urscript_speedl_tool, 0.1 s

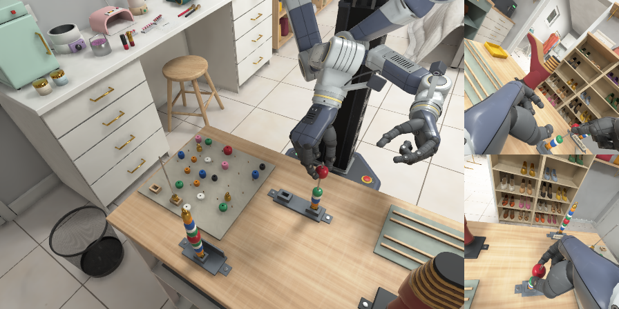R 145 490 421, 20 93 -32, -85 0 -53, 12, tips 15 27 124, 15 63 125, 6 45 65, -10 42 57, -21 41 52. L 302 481 456, -93 18 -32, -32 0 95, 21, tips 15 -21 125, 15 -72 125, 6 -44 74, -10 -40 66, -22 -39 60. Base. Camera 652, -7 71 70, 100 9 0

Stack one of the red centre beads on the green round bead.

speedl(in_tool([-0.057, -0.002, 0.138, 0.00, 0.00, 0.00]), a=5) # right
rq_move(255) # right
set_thumb([0.000, 0.000, 0.000]) # right
set_index([0.000, 0.000, 0.000]) # right
set_middle([0.000, 0.000, 0.000]) # right
set_ring([0.000, 0.000, 0.000]) # right
set_little([0.000, 0.000, 0.000]) # right
speedl(in_tool([0.000, 0.000, 0.000, 0.00, 0.00, 0.00]), a=5) # left
rq_move(198) # left
set_thumb([0.000, 0.000, 0.000]) # left
set_index([0.000, 0.000, 0.000]) # left
set_middle([0.000, 0.000, 0.000]) # left
set_ring([0.000, 0.000, 0.000]) # left
set_little([0.000, 0.000, 0.000]) # left
set_base([0.000, 0.000, 0.00])
